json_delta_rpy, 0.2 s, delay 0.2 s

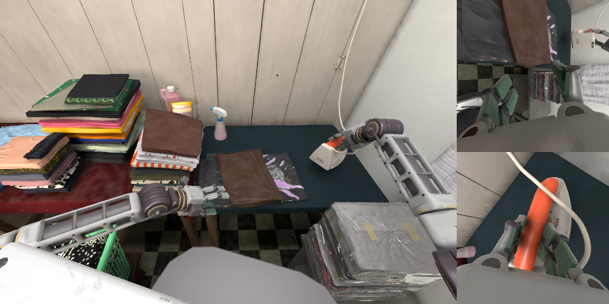R 830 -295 916, 61 19 -77, -52 -64 -57, 36. L 432 152 867, 53 -58 -62, 41 -46 79, 75. Camera 107 21 1457, 69 19 -70, 26 -97 0

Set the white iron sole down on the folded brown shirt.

{"right": {"position": {"x": -21.4, "y": 40.5, "z": 1.8}, "rotation": {"roll": -0.2, "pitch": 0.3, "yaw": 4.1}, "grip": 0.18}}
